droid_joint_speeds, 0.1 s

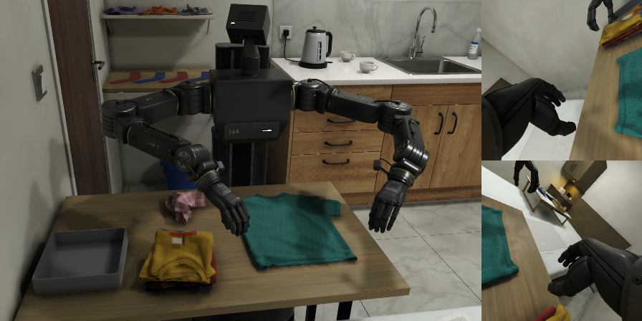R joints 94 49 -100 97 78 -32 17, 614 -135 902, 20 16 -97, 76 60 26, 40, tips 12 13 105, 18 66 105, 3 66 105, -10 67 103, -23 68 92. L joints 86 51 -87 77 114 -42 -34, 649 221 902, 18 -19 -96, -65 71 -26, 40, tips 13 -13 105, 18 -66 106, 4 -66 106, -11 -66 102, -23 -68 92. Torso joints 610. Base. Camera 1481 -286 1489, -89 16 -42, 17 99 2

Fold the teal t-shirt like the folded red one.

[-0.11, -0.03, 0.07, -0.11, 0.49, 0.04, -0.70, 0.51, 0.000, 0.000, 0.000, 0.000, 0.000, 0.000, 0.000, 0.000, 0.000, 0.000, 0.000, 0.000, 0.000, 0.000, 0.000, -0.05, 0.26, -0.01, 0.70, -0.17, 0.14, 0.21, 0.50, 0.000, 0.000, 0.000, 0.000, 0.000, 0.000, 0.000, 0.000, 0.000, 0.000, 0.000, 0.000, 0.000, 0.000, 0.000, 0.000, 0.000, 0.000, 0.00]
